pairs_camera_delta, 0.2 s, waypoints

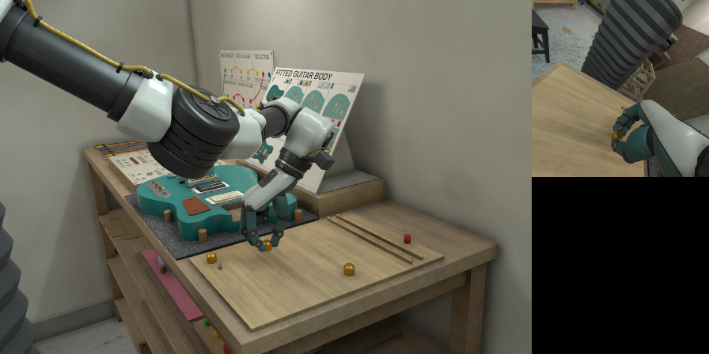R 3 123 906, 7 95 30, -96 15 -25, 10, tips 15 35 124, 24 61 125, 6 60 125, -10 40 61, -21 40 55. Base. Camera 1272, -7 -95 -30

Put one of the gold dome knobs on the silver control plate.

position x=-22 y=-30 z=+17 rotation rx=+0.6 ry=+7.6 rz=+2.4 grip=-10 thumb thumb_x=+1 thumb_y=+14 thumb_z=-4 index index_x=-2 index_y=-8 index_z=-3 middle middle_x=+0 middle_y=-6 middle_z=-3 ring ring_x=+0 ring_y=+0 ring_z=-1 little little_x=+0 little_y=-1 little_z=-1 | base forward=+0 left=+0 turn_left=+0.0
